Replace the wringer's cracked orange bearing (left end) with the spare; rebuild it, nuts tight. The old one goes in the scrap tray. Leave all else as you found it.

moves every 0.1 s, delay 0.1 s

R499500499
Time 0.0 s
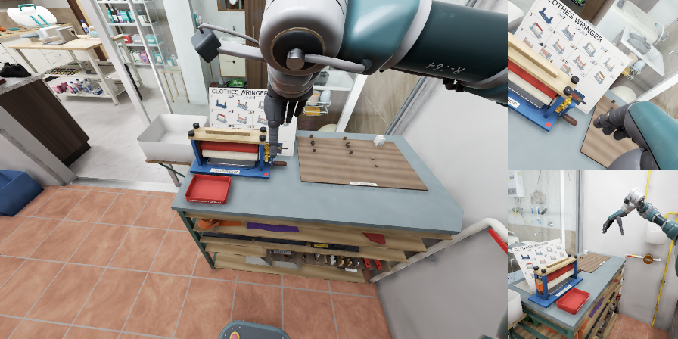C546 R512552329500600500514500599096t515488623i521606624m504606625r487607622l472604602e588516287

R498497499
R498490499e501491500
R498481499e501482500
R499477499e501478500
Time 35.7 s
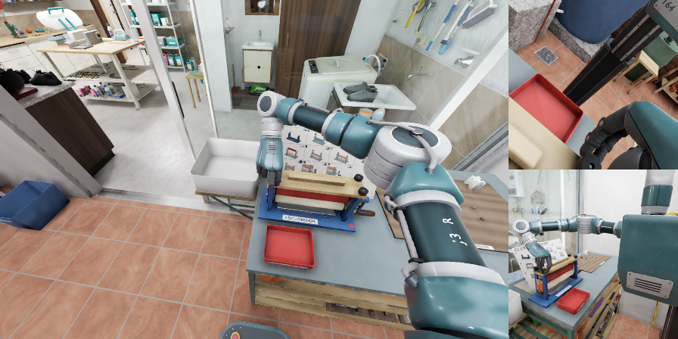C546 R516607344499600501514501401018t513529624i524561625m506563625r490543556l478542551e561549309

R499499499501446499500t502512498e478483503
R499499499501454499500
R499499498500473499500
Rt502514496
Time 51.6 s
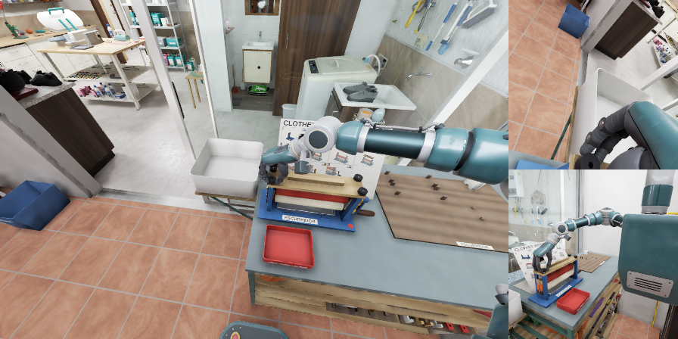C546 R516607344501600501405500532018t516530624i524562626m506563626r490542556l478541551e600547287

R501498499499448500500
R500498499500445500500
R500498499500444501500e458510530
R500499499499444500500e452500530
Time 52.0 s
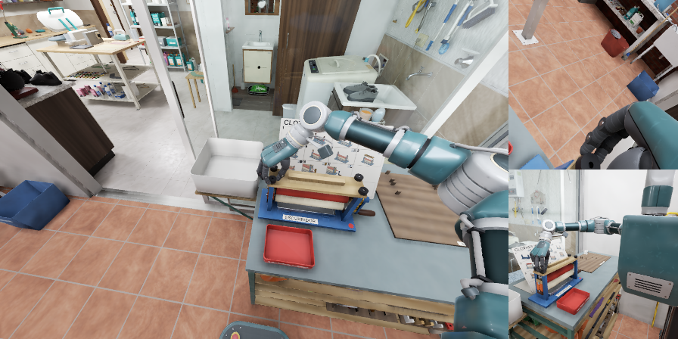C546 R516606344500600501408501460018t515530624i524562626m506563626r490542556l478541551e588555298

R500499499499444499500e450494527
R500499499500443499500
R500499499500443499500e452494518
R500499498500444499500e456485514
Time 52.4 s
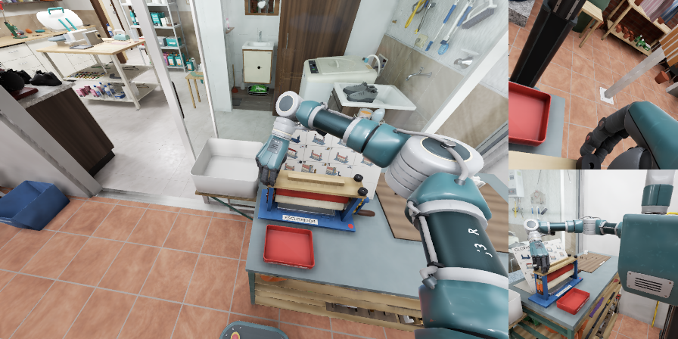C546 R516607344499600501466500406018t515530624i524562626m506563626r490542556l478541551e569554307

R500499498501444499500e463481510
R499499499501444499500e470482506
R499498499500456499500e479483503
R499497499500478499500
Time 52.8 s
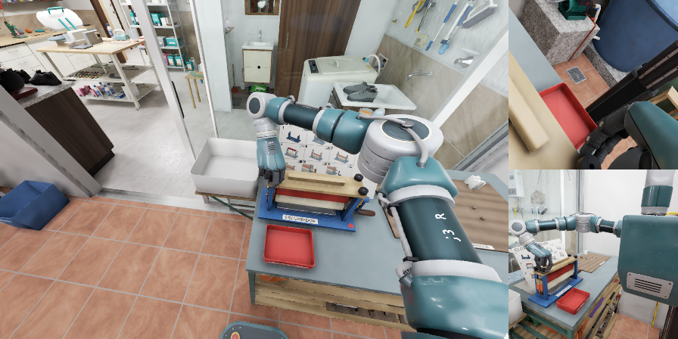C546 R516606345499600501542501409018t513529624i524560625m506562625r490542556l478541551e557546309

R500497498500494500500
hold
R499499499t503513497r500501499
hold
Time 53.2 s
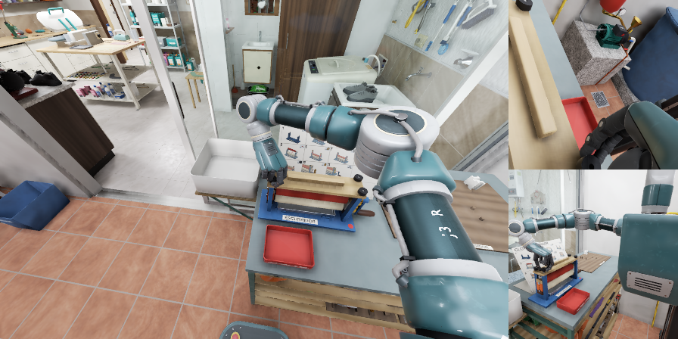C546 R516606344499600500552501415018t513528624i524560625m506562625r490542556l478541551e557545309

hold
hold
hold
hold
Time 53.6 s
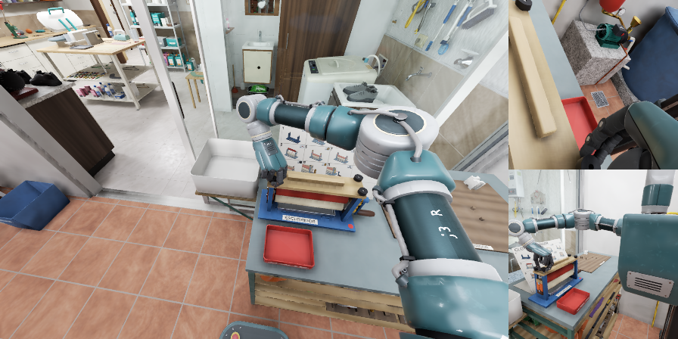C546 R516606345499600500552500414018t514528624i524560625m506562625r490543556l478541551e557545309

R499494499e497494500
R499488499e496487499
R499480498500504499500e497484498
R500477497500510499500e500484497
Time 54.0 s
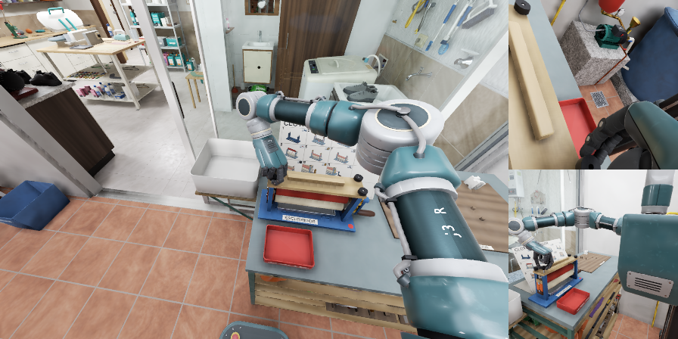C546 R516601344500600500550500413018t515528624i524560625m506561625r490543556l478541551e556540309

R509480491500521500500e516486494
R519486484500530500500e535491489
R532492474500539500500e556496482
R540496467500545500500e570497471
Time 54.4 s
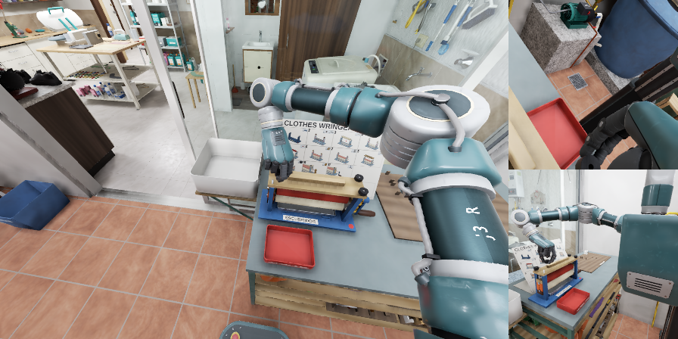C546 R524595339501600501513501401018t515528624i524560625m506561625r490543556l478541551e570536304

R545498463499548500500e576498460
R545499462499550501500e575500450
R544504464499552500500e572503440
R541511466500553500500e566508432
